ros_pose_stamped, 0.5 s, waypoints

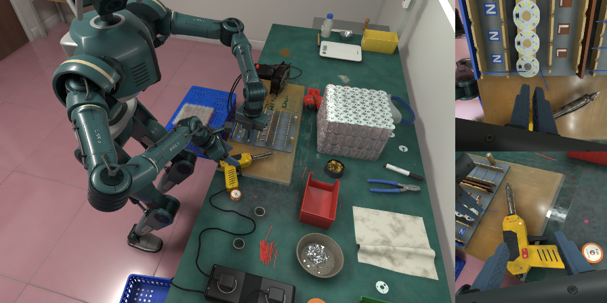R 438 -138 102, 55 31 -78, 48 -88 -1, 62. L 479 11 50, -1 -1 -100, 95 -31 -1, 6. Base. Camera 550 -822 868, -12 67 -73, 98 19 1
right_pose: {position: {x: 0.4385, y: -0.1381, z: 0.1016}, orientation: {x: -0.913, y: -0.235, z: -0.324, w: 0.086}}
right_gripper: {position: 0.0625}
left_pose: {position: {x: 0.4790, y: 0.0106, z: 0.0504}, orientation: {x: 0.809, y: 0.587, z: -0.010, w: 0.001}}
left_gripper: {position: 0.0065}
base: {forward: 0.0000, left: 0.0000, turn_left: 0.000}

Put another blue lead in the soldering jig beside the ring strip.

right_pose: {position: {x: 0.4384, y: -0.1381, z: 0.1013}, orientation: {x: -0.912, y: -0.235, z: -0.324, w: 0.086}}
left_pose: {position: {x: 0.5021, y: 0.0016, z: 0.0438}, orientation: {x: 0.620, y: 0.785, z: 0.001, w: 0.003}}
left_gripper: {position: 0.0082}
